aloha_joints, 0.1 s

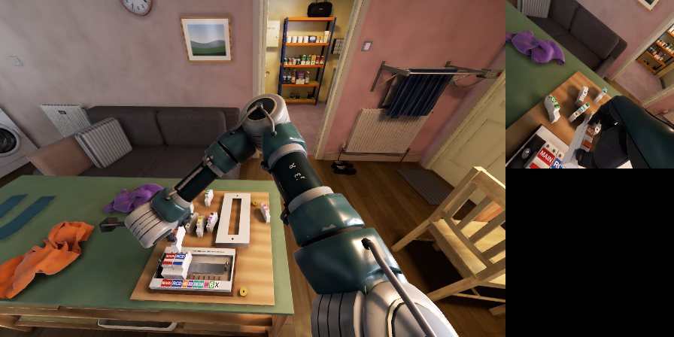R joints 107 25 -123 116 59 -79 133, 515 -52 990, 4 7 -100, 83 -55 0, 23, tips 15 20 124, 14 71 125, 6 45 63, -10 42 57, -22 41 52. Torso joints 759. Base. Camera 121 -57 1492, 61 -49 -63, -63 -78 0
[1.864, 0.444, -2.145, 2.023, 1.024, -1.379, 2.315, 0.24, 0.015, 0.020, 0.124, 0.014, 0.071, 0.125, 0.006, 0.045, 0.063, -0.010, 0.042, 0.057, -0.022, 0.041, 0.052, 0.759, 0.000, 0.000, 0.000]

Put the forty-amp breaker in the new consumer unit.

[1.822, 0.402, -2.145, 2.133, 1.036, -1.507, 2.537, 0.08, 0.017, 0.043, 0.118, 0.018, 0.048, 0.118, 0.006, 0.045, 0.063, -0.011, 0.042, 0.057, -0.022, 0.042, 0.051, 0.760, 0.000, 0.000, 0.000]
